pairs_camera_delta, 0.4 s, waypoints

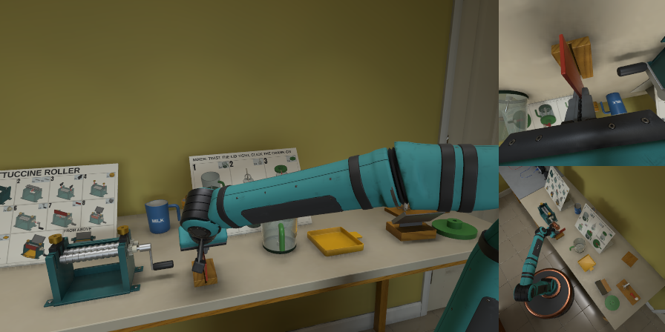R -126 224 805, -14 57 81, -97 9 -23, 3. Base. Camera 472, -3 -97 -23

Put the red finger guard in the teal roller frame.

position x=-21 y=-118 z=-34 rotation rx=-3.7 ry=-22.7 rz=-3.2 grip=-3 | base forward=+0 left=+0 turn_left=+0.0
